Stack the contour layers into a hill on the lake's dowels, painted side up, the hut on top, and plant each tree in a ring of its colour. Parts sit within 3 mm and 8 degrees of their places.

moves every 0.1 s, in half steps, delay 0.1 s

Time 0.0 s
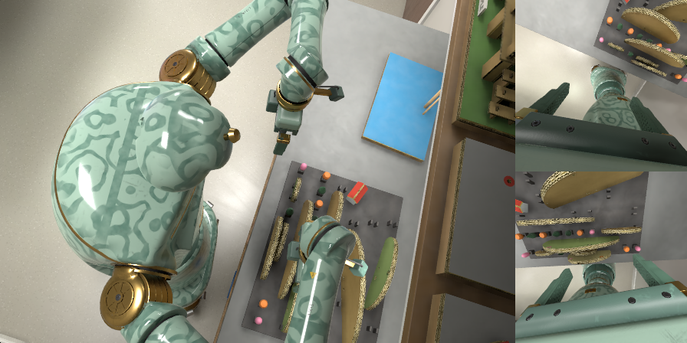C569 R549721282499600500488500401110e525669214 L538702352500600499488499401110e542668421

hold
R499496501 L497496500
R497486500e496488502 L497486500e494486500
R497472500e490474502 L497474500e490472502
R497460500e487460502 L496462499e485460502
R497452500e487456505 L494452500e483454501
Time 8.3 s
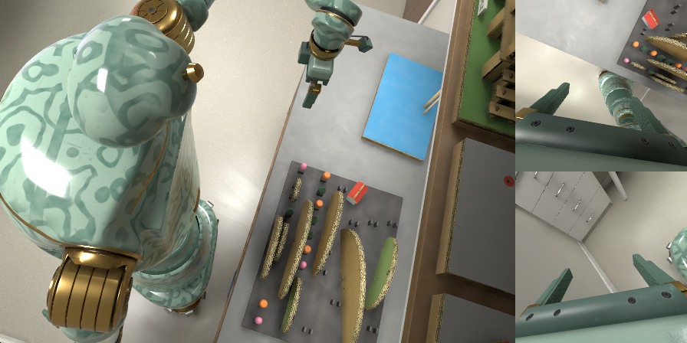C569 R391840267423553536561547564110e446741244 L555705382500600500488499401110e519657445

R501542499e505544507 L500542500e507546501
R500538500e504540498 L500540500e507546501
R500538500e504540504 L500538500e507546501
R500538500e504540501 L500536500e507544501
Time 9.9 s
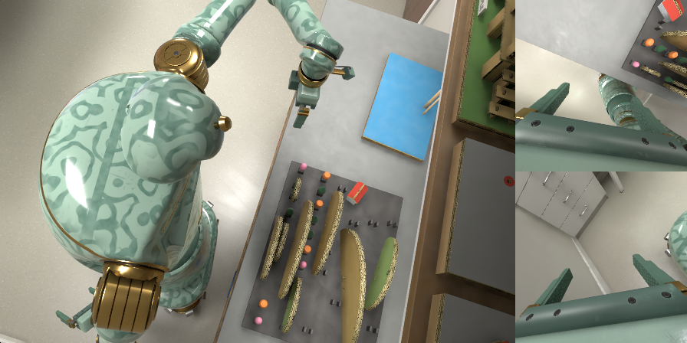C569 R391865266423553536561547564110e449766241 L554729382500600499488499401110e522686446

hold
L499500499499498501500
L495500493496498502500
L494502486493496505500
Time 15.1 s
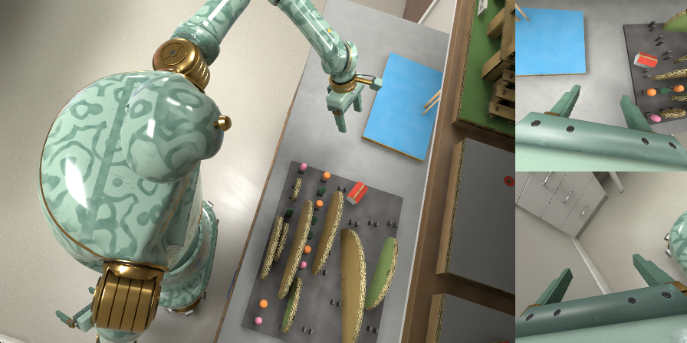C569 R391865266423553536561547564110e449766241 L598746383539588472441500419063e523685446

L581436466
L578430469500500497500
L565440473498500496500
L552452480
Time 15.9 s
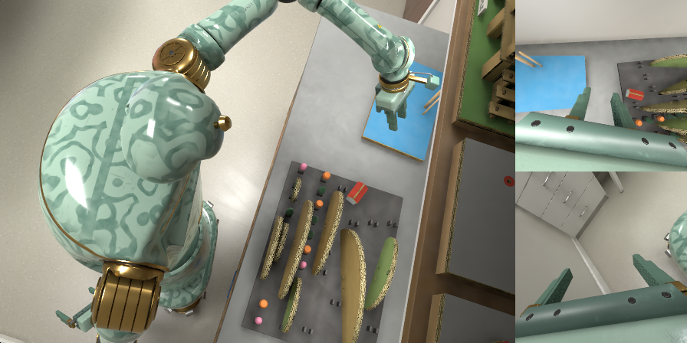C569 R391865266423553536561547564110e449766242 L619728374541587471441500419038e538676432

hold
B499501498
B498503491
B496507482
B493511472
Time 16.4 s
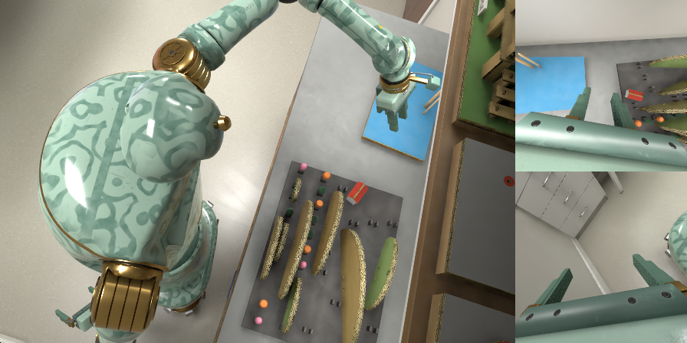C569 R389865269424553538563547562110e446766243 L620728372540587470440500420038e540676432

B490515462
B488518452
B487521445
B486524438
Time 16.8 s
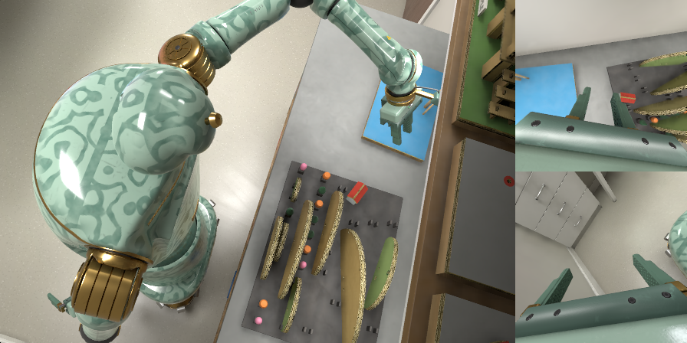C569 R380865284429553546570547555110e432766253 L621728360536587465431500428038e550676427

B484526431
B483528426
B482530422
B482532418
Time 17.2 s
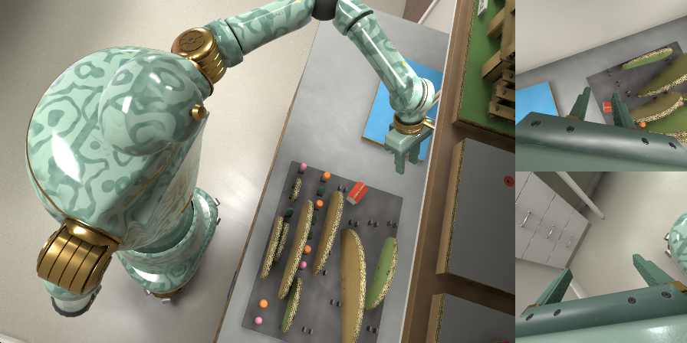C569 R369866312439553559579547539110e413766272 L621728337529587459418500443038e565676418

B481533417
B481533417
B481532416
B482531418
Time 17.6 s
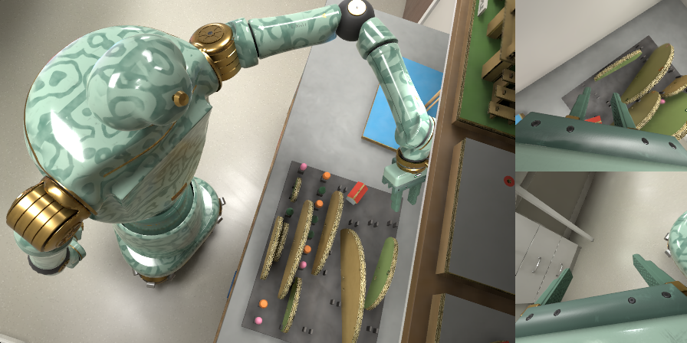C569 R364865352458553574587547516110e397766299 L613728309516587453405500468038e579676403

B482530422
B483529427
B484527432
B485524438
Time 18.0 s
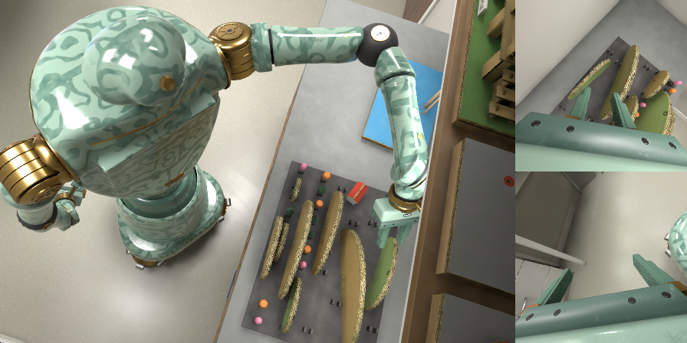C569 R367866381473553580588547499110e388766325 L603728290507587450401500486038e589676388

B487520446
B489517455
B492514464
B494510474
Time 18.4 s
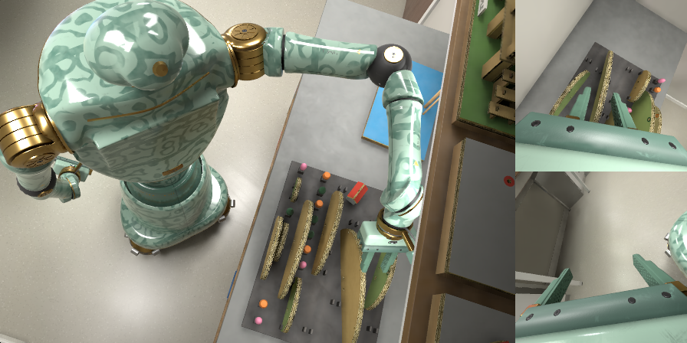C569 R373866404486553584587547485110e386766342 L591728277499587450400500503038e593676377

B496506483
hold
hold
hold
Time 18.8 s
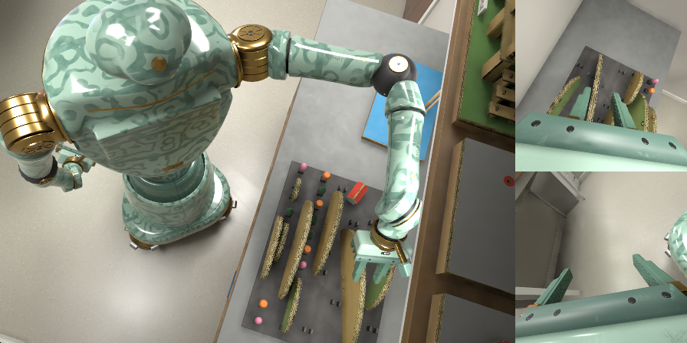C569 R375865408489553584587547483110e386766346 L589728274497587450400500506038e594676374

hold
hold
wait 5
L507504498
L513512495500500500497
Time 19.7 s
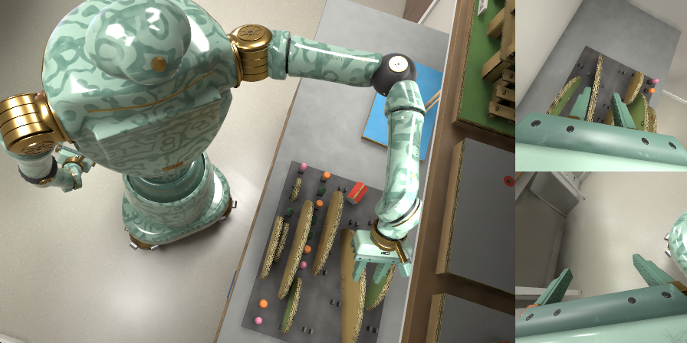C569 R375865408488553584587547483110e386766346 L589728274497587450400500506038e594676374

L514526494
L510540495500500500492
L504548498
L503548500
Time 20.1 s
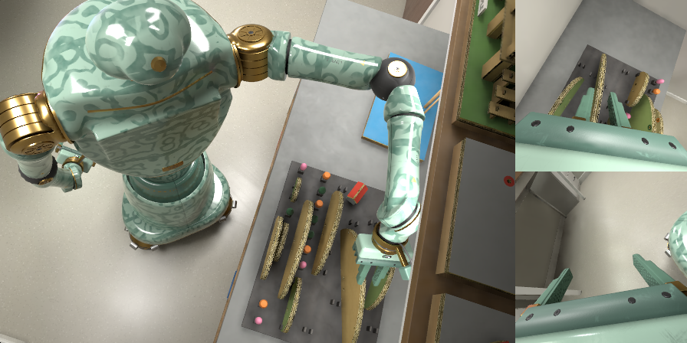C569 R375865408488553584587547483110e386766346 L592735273497587450400500506026e594680373

L500538500
L500528500
L499514501
L499504501500498500497
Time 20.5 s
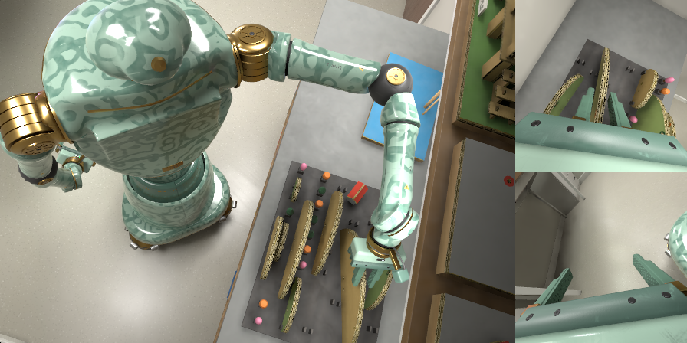C569 R375865408488553584587547483110e386766346 L592743273497587450400500506026e594683372

hold
L500498500500500500485
hold
hold
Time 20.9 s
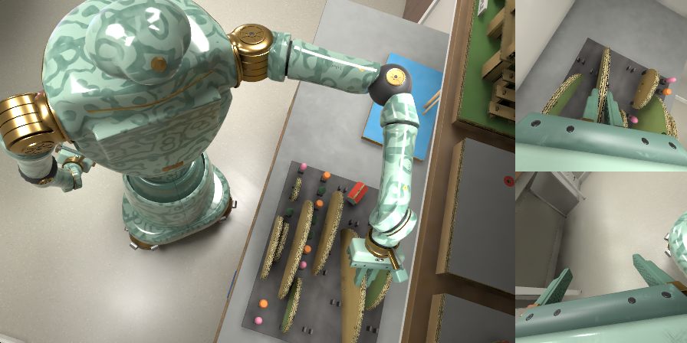C569 R375865408488553584587547483110e386766346 L592743273497587450400500505011e594683372

hold
L500490500
L500476500
L500456500497500500500
L499440499494502500500
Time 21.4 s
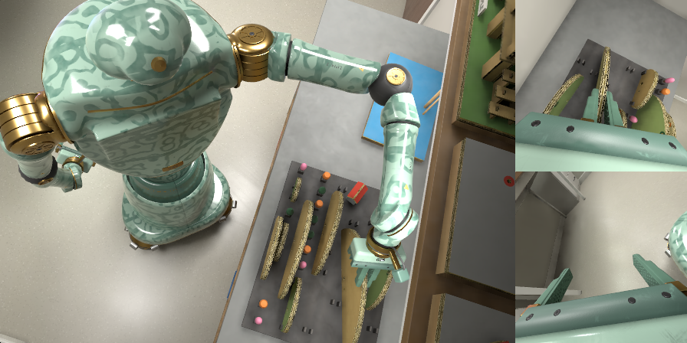C569 R375865408488553584587547483110e386766346 L592740273497587450400500505011e594681373

L499432486486506503500e500484511
L499432469475510507500e500492511
L501434452461512510500
L501438443452512510500
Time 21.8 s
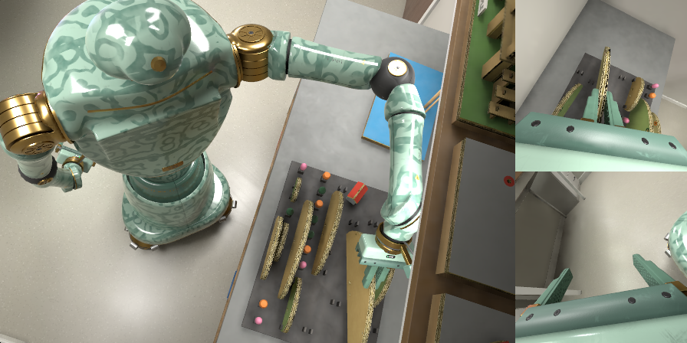C569 R375865408488553584587547483110e386766346 L592726268492579439401497510011e594680375

L505442445449510508500
L504446449446510505500
L507454460446510502500
L509460473446508499500
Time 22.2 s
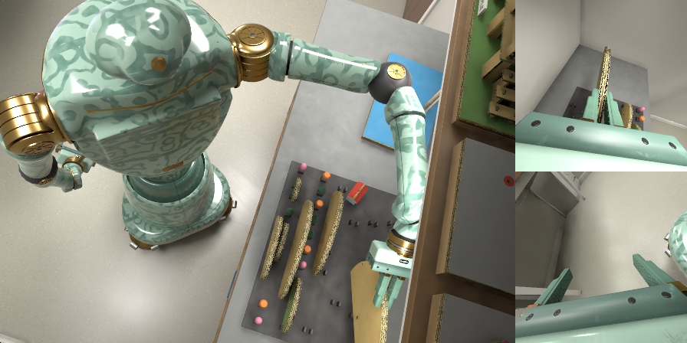C569 R375865408488553584587547483110e386766346 L592715257482552416402497520011e595688375

L514468485452504496500
L513476495454500493500
L512482508457498490500
L514488521463496487500
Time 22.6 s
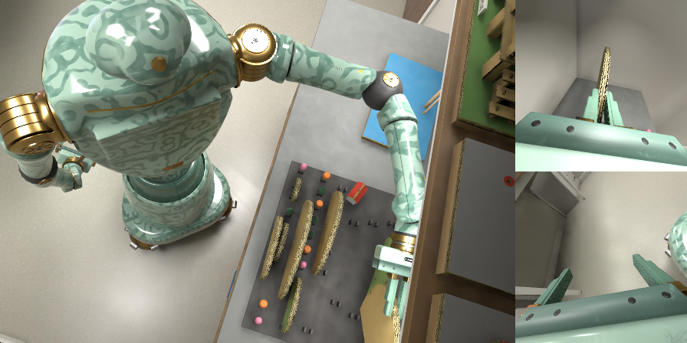C569 R375865408488553584587547483110e386766346 L594709254480522404403508522011e596701379

L518492533465496484500
L519496545467496480500
L521500554469494477500
L522500564472492474500
